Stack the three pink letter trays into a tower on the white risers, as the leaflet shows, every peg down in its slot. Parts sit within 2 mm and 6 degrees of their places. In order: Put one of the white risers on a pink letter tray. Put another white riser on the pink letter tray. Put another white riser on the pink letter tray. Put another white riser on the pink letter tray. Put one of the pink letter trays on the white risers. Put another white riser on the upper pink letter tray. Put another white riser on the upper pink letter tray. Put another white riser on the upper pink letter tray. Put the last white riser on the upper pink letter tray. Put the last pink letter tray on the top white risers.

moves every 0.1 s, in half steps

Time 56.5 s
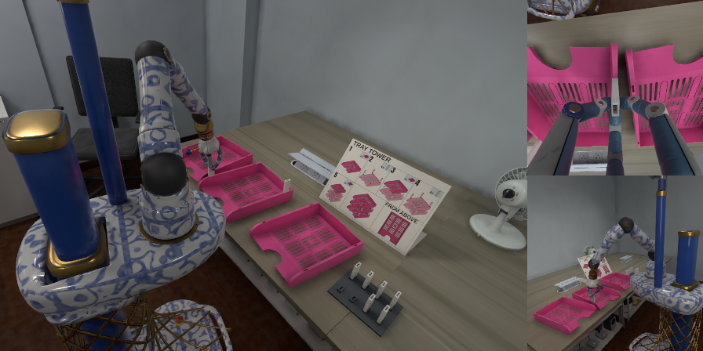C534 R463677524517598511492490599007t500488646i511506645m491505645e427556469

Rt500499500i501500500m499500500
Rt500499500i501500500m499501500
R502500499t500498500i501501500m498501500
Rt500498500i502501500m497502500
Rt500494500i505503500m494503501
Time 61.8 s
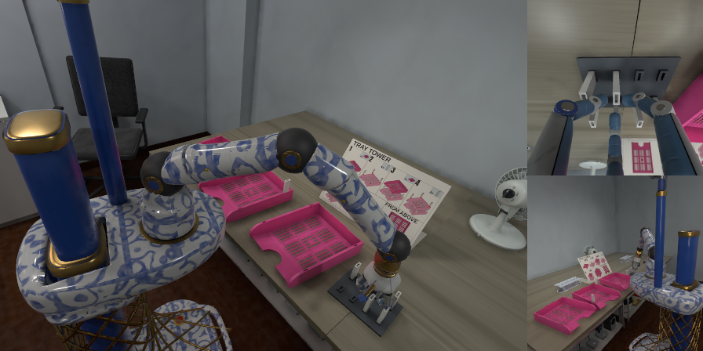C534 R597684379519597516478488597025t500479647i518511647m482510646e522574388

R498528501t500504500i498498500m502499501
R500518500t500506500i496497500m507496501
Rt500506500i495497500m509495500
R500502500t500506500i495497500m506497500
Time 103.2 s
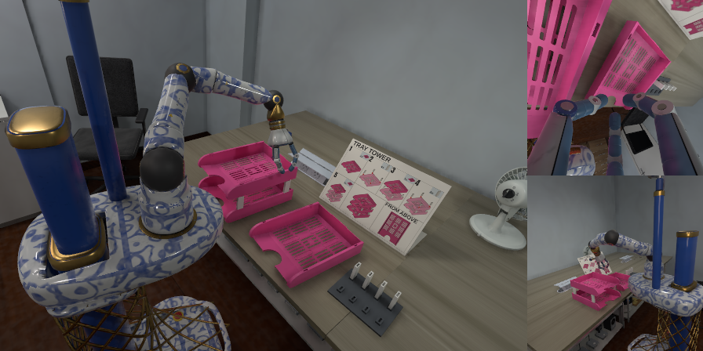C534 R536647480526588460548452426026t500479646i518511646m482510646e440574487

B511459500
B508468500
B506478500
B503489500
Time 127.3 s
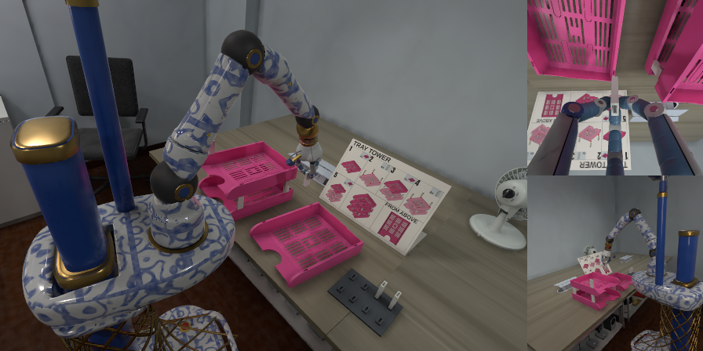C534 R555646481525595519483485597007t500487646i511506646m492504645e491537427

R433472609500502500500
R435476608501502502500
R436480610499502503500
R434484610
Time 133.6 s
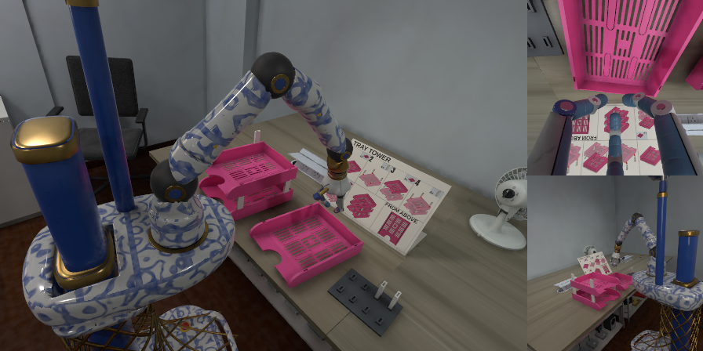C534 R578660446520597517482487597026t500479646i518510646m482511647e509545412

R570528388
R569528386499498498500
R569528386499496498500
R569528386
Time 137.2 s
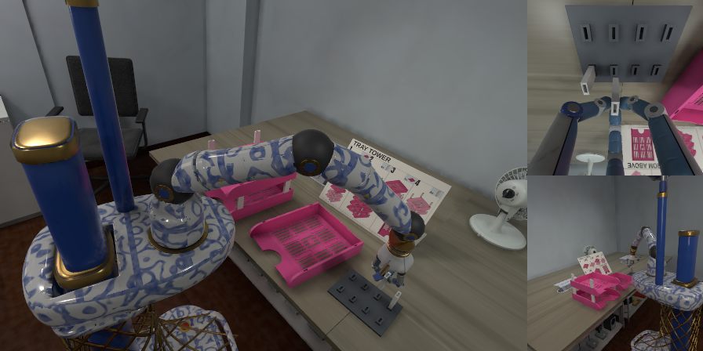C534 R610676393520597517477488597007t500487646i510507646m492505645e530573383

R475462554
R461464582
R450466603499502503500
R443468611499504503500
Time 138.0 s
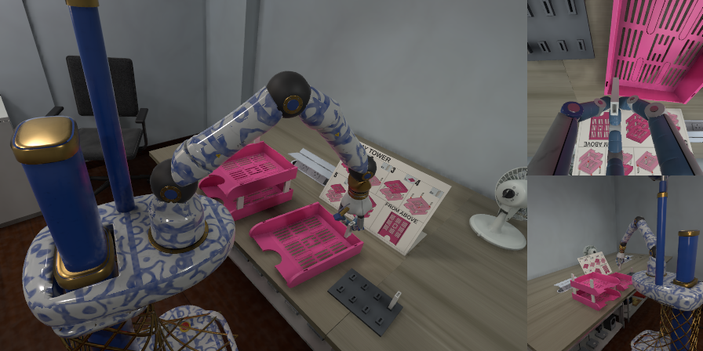C534 R587663434520597515481489598007t500487646i510506646m492505645e517551405

R424470593499504503500t500506497i495494496m503498498
R419470586499504503500i494494496m504498498
R414470580t500507497i493494496m504497498
R410470570499502503500
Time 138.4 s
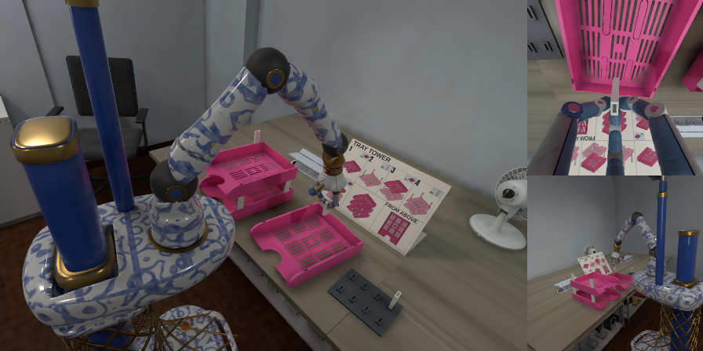C534 R572657450519597514483489598007t500487646i510506645m492505645e505543415

R405470562499504503500t500506497i494494496m503498498
R399470558i493493496m504497498
R395470551500502504500
R391468544500502504500t500507497
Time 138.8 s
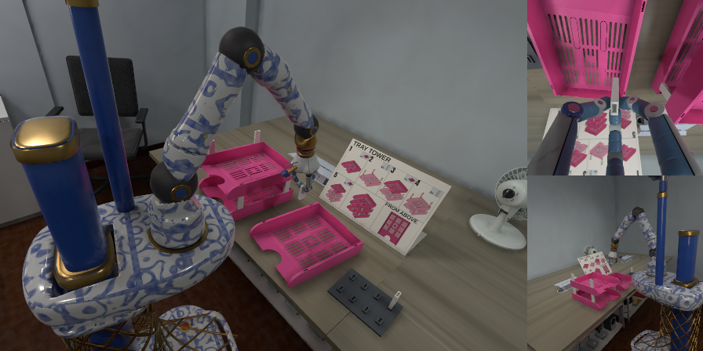C534 R548650463518597514486489598007t500487646i510506646m492504645e490535420

R386470537499504503500
R381470533
R377470528497502503500
R377470522498502505500
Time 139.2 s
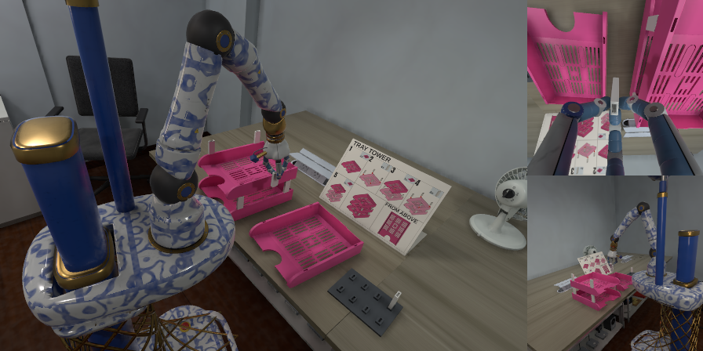C534 R523644470518598512489490599007t500487646i510506646m492504645e474529418

R381474518499504503500
R389480514499504503500
R408492513
R432504509
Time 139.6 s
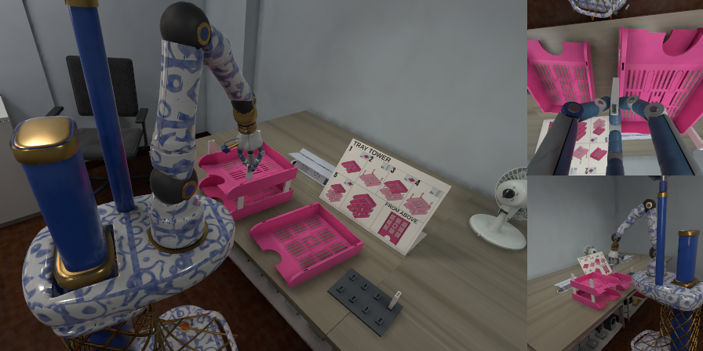C534 R501641473518598512491489599007t500487646i510506646m492504645e463526412

R461518506499500503500
R484526503t500506497i495493496m502498499
R494520502t500505497i497494497m500499500
hold
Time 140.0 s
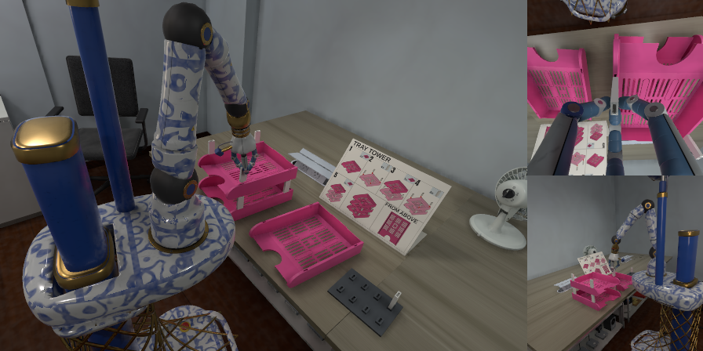C534 R498645474517598512491490599007t500487646i511506646m492505645e463526414

hold
hold
hold
R499504498499500498500
R497508497
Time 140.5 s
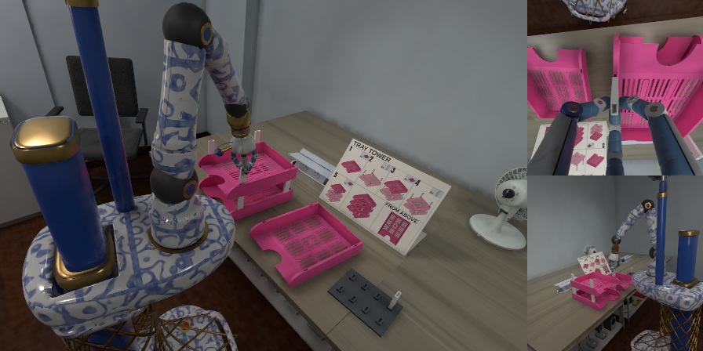C534 R498645474517598511491490599007t500487646i511506646m491505645e463526415

R495508498499500498500
hold
hold
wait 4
R502500499
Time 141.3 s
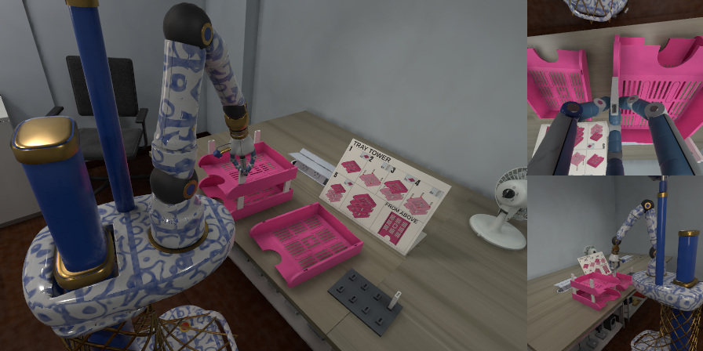C534 R497646473518598511491490599007t500487646i511506646m491505645e464526415

R503502501
R501510502
R500514500
R500512500
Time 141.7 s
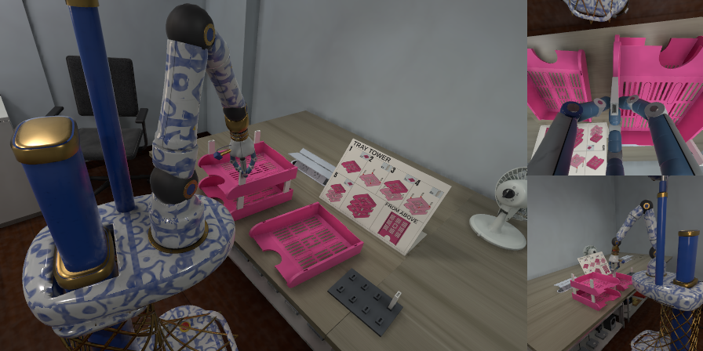C534 R497648473518598511491490599007t500487646i511506646m491504645e464527417

R500506500
hold
Rt500506498i495494497m502499499
Rt500506497i494493496m503498498
Rt500507497m504498498
Rt500505498i495494497m503498498
Rt500502499i498498499m501500499
R502500499t500499500i501500500m499500500
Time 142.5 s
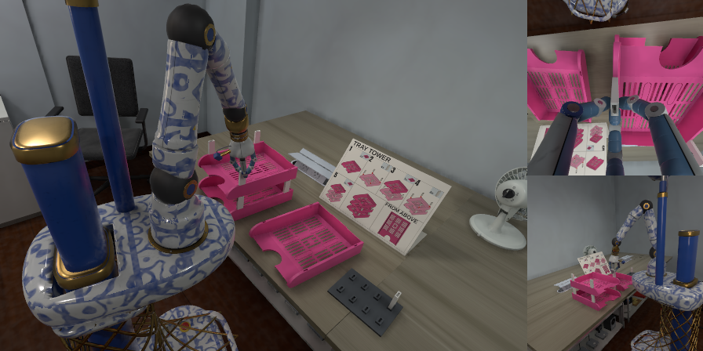C534 R497648474518598511491490599007t500487646i510506645m492504645e465527417

Rt500498500i501501500m498501500
Rt500498500i502501500m498501500
R500500500t500498500i502501500m497502500
Rt500495500i505502500m493504501
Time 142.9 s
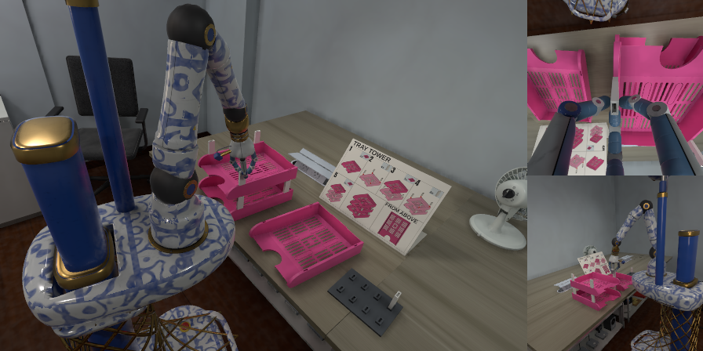C534 R497649473518598511491490599013t500484646i513508646m489506645e465527417

Ri505502500m493504501
R500490500t500496501i504502501m494504501
R500478500
R500460500
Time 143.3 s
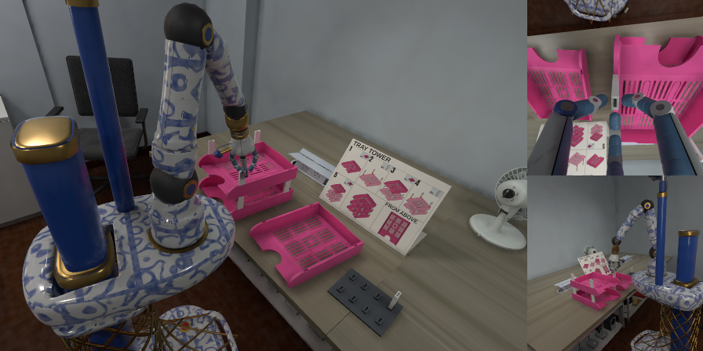C534 R497645473518598511491490599025t500479647i517510646m482510646e464526415

R500444500i501501500
R506444498
R516454497
R544476497
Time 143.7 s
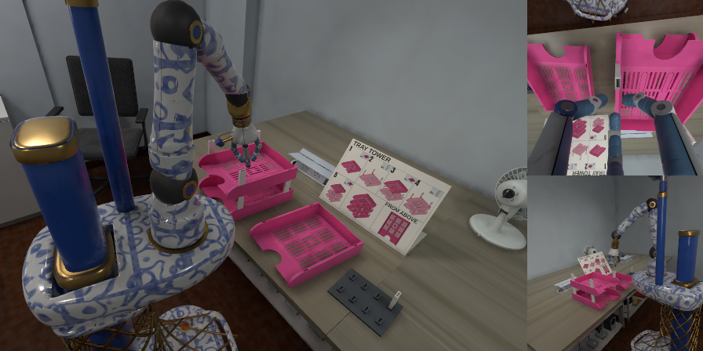C534 R500635473518598511491490599026t500479647i518510646m482510646e460525408

R574494495499498498500
R603512491501498497500
R621522488503498497500
R629528482503496497500
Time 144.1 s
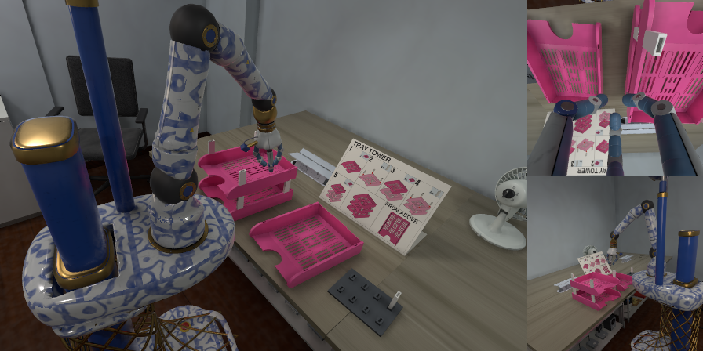C534 R522638471519597512489490599026t500479647i518510646m482510646e467526413

R630530480
R628530474503498497500e569524534
R624532469502498495500
R618532465502496495500
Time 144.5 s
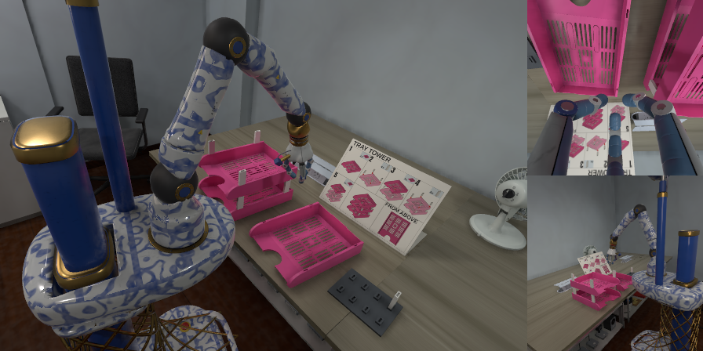C534 R548644465520597513487489598026t500479647i518510646m482510646e482531420

R614532461505496496500
R611532453505498496500
R605532445502498495500
R598532439502498495500
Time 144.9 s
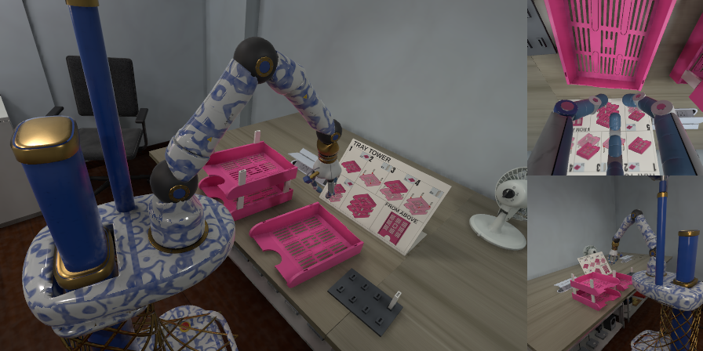C534 R568650456521597516484488598026t500479647i518510646m482510646e498539419

R595532432503498497500
R589532423503496497500
R585530418503496497500
R576530413505498496500
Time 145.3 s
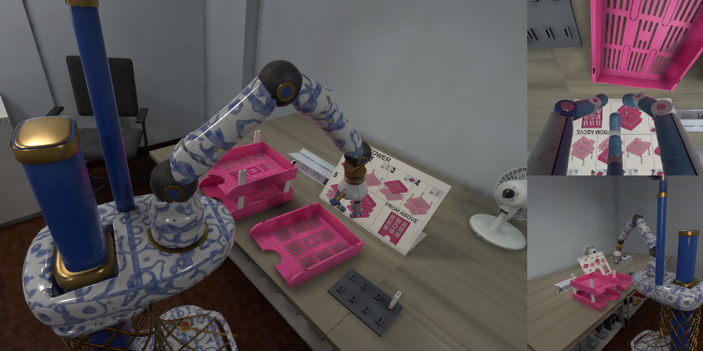C534 R589657438522596518481486597026t500479647i518510646m482510646e512547411

R572532404502498495500
R567532398502498495500
R564530395503498497500
R561530387503498497500
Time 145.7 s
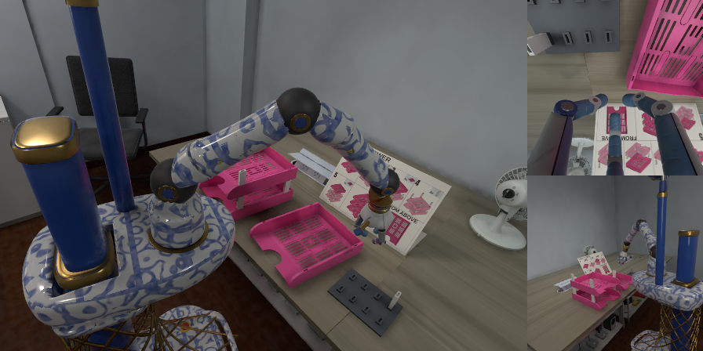C534 R602663420523595520480485597026t500479647i518510646m482510646e522557397

R558532384503496497500
R553532384e527558436
R548530388503498497500e523560442
R539528403
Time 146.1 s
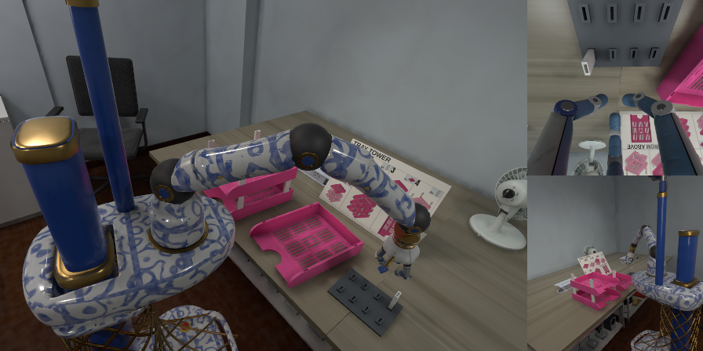C534 R614671393524594523477483596026t500479647i518510646m482510646e528570383

R532526421501498497500
R520526450
R511526474
R504518490
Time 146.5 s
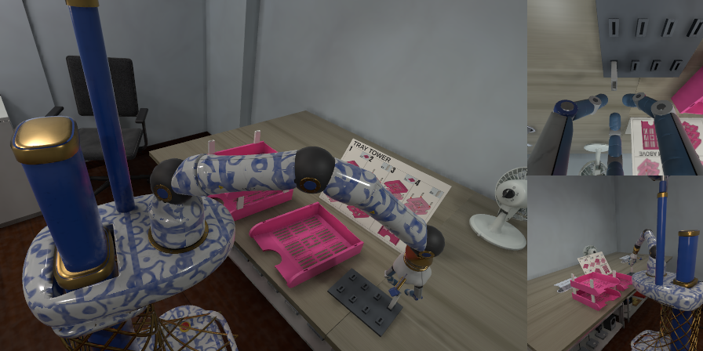C534 R618676383524594523476483596026t500479647i518510646m482510646e531579377

hold
R500502500499500498500
hold
hold
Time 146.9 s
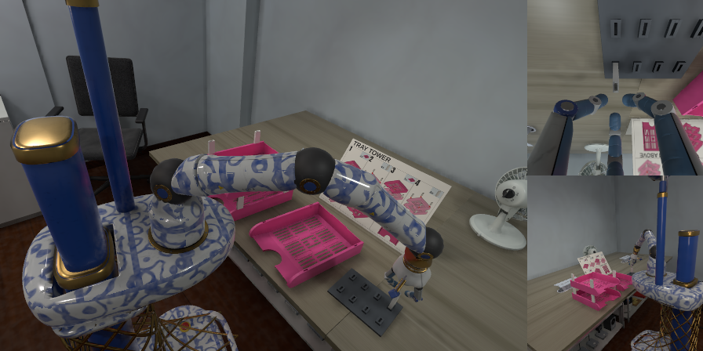C534 R618677383525594523476483596026t500479647i518510646m482510646e531580377

R498508501
R498520501
R500534500
R502540499499500498500
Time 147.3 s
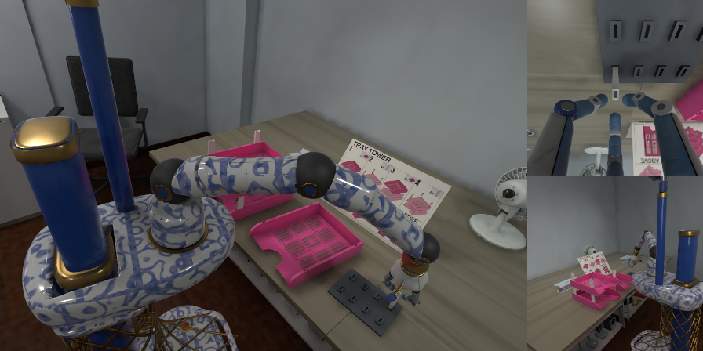C534 R618682383525594523476483596026t500479647i518510646m482510646e532582377

R500536500
R500526500t500503500i498499500m502499500
R500516500t500509500i493496500m506496500
R500508500t500505500i491495500m509495500
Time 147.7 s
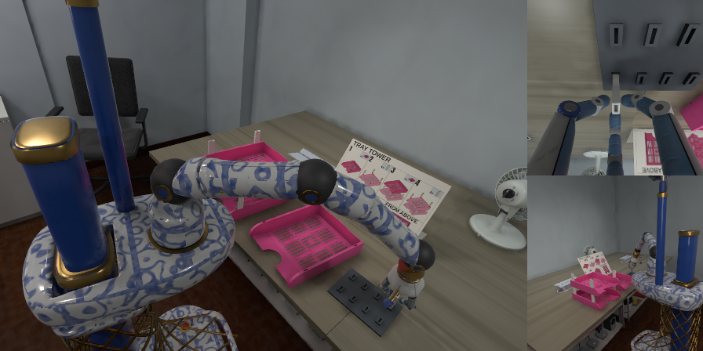C534 R618687383525594523476484596017t500485647i515508647m485508646e533586376

R500502500t500505500i496498500m504498500
Rt500504500i496498500m504498500
Rt500503498i497498498m502499498
Rt500505497i493495496m506497497
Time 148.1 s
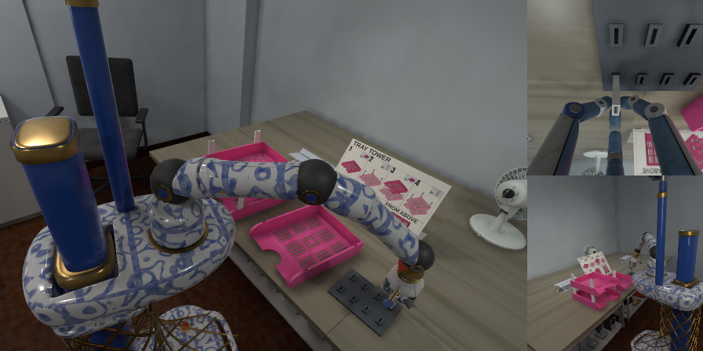C534 R618687383526594523476484596009t500487646i511507647m490506646e533586376

Rt500506496i490493494m508496495
Ri492494495
R501496502t500506498i493494496m504498498
R501488502t500504498i495495497m502499499
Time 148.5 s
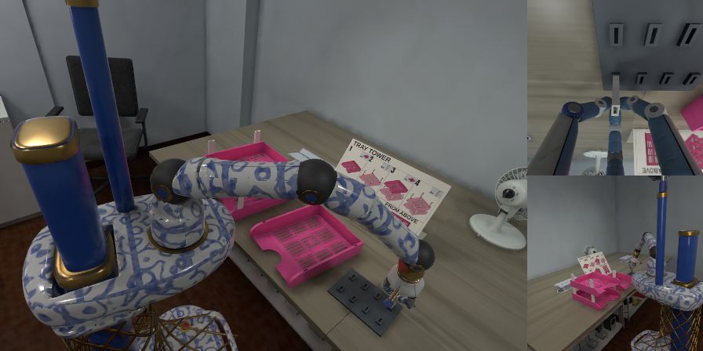C534 R618687383526594523476484596007t500488646i510507646m491505645e533586376

R500478500
R500464500
R496454502
R492452512
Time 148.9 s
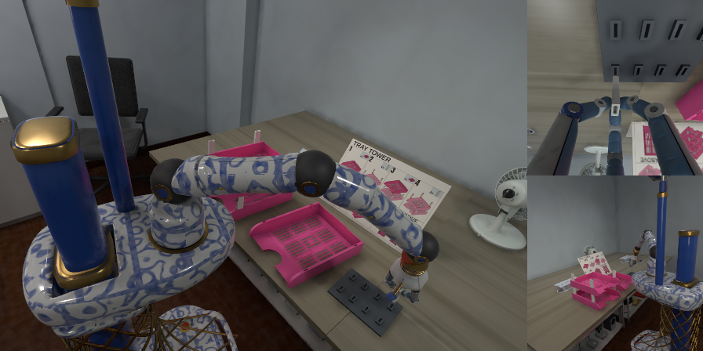C534 R618680383526594522476484596007t500487646i510507646m491505645e532581377

R485458526
R467464555501502502500
R449464580
R439464597499504503500
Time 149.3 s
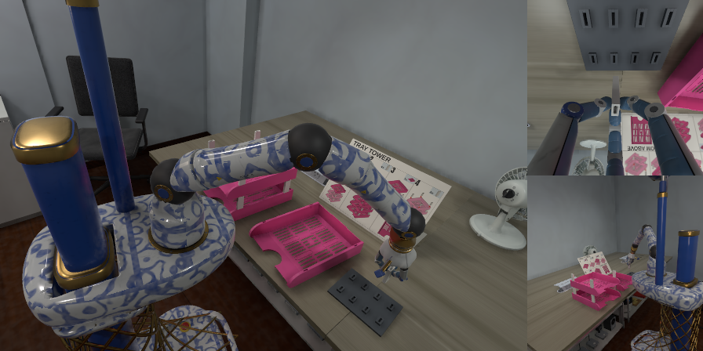C534 R610671397526594522477484596007t500487646i510507646m491505645e527569381

R435466608t500506498i494493496m504498498
R434466610499502503500i493493495m505498497
R431466609499502503500t500507497i492492495m506498497
R431466609500504504500e460446575
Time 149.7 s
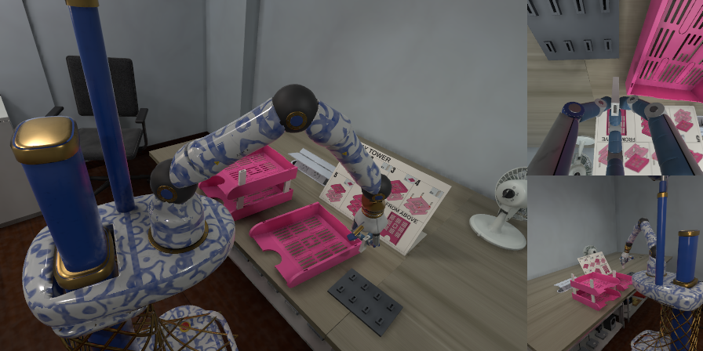C534 R596664420526594521480484597007t500488646i510506646m492505644e519554394

R432466611500504504500m505498498e457452577
R434466610m504498498
R433466609499502503500
R434466610499504503500
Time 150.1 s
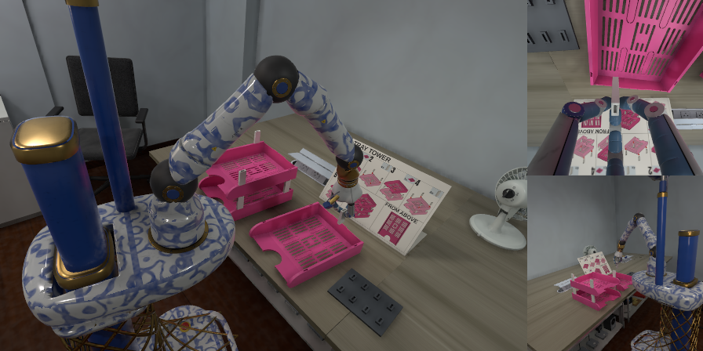C534 R582657443525595520483484597007t500488646i510506646m492505644e510545409

R432466611499504503500
R432466611499504503500
R431466609
R432466611499502503500t500506497i493493495m503499498
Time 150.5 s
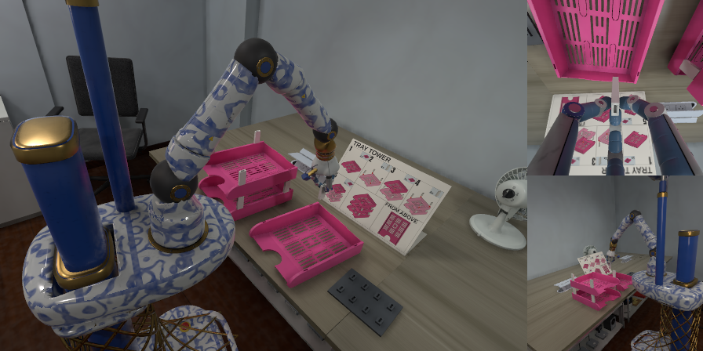C534 R569650464525595519485485598007t500488646i511506646m492505644e498540422

R433466609499502503500m502499499
R433466609499504503500t500505498i494493496m501500500
R433468609i495494496
R437470603498502501500
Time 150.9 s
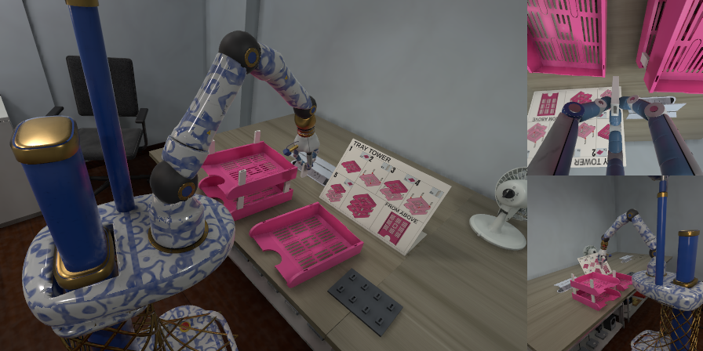C534 R554643490524596517488485598007t500488646i511506646m491505645e489539432

R444476593498502501500
R452486577501504502500
R463498557
R481516532
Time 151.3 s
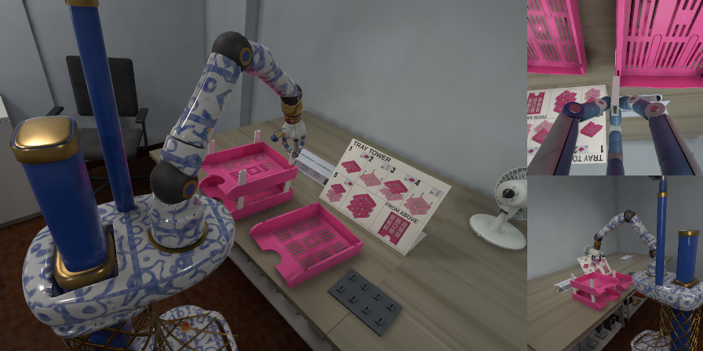C534 R544641504523596516490486598007t500488646i511506646m492506645e484541440

R493526514e498512520
R499520503
hold
hold
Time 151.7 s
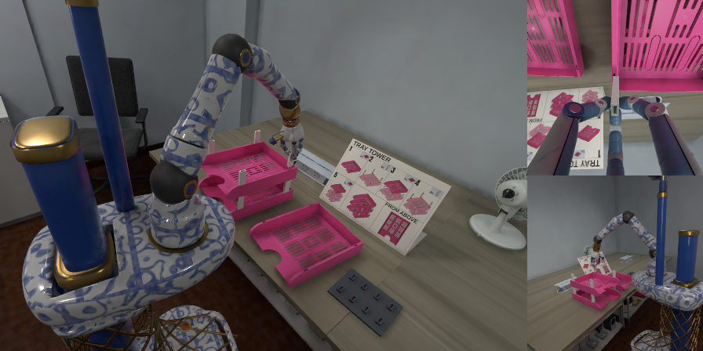C534 R544644505523596517490485598007t500488646i511506646m492506645e484542443

hold
hold
R499506498498500496500
R501510497497502493500
hold
